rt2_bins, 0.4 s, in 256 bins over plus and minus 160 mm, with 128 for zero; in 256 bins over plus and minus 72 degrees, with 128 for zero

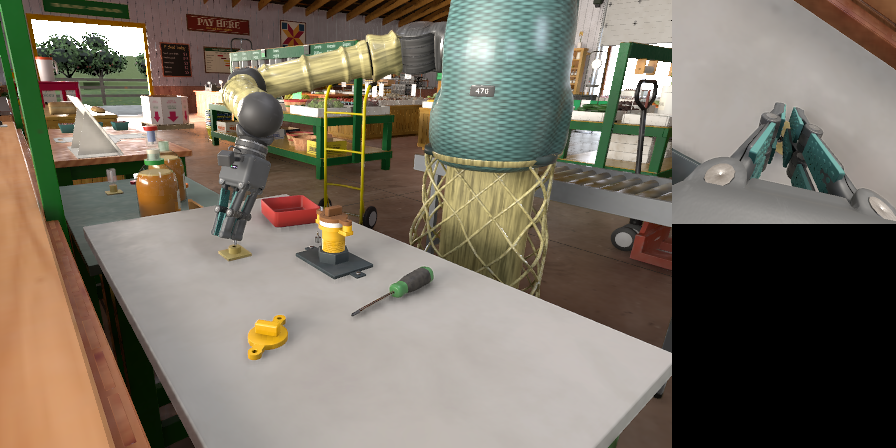R 795 -336 57, 41 -6 -91, -16 -99 0, 9. Camera 1374 209 331, -84 -45 -32, -48 88 2

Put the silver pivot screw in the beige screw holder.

0 128 128 120 128 128 128 240
